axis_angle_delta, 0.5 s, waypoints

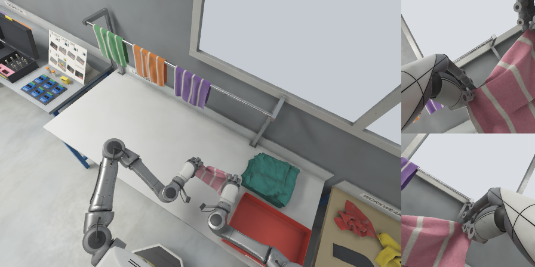R 627 -114 451, 78 11 -61, 62 0 79, 0, tips 19 52 131, 27 62 136, 5 59 134, -11 55 131. L 628 65 398, 76 -10 -64, -64 -1 -76, 0, tips 19 -50 131, 26 -63 137, 6 -61 136, -12 -54 131. Base. Camera 167 -88 1461, 50 20 -84, 51 -85 11

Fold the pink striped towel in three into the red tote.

right position: 0.1 -0.1 -0.1; rotation: 0.97 -0.05 0.25 0.2; thumb: 0.4 3.0 -1.9; index: -0.7 -2.6 -1.3; middle: 0.0 -0.9 -0.5; ring: 0.0 0.0 0.0
left position: 0.1 -0.1 0.0; rotation: 0.97 -0.01 0.25 0.2; thumb: 0.4 -3.2 -1.9; index: -0.6 2.8 -1.3; middle: -0.1 1.3 -0.7; ring: 0.0 0.0 0.0
base: -1.0 -11.9 -0.1
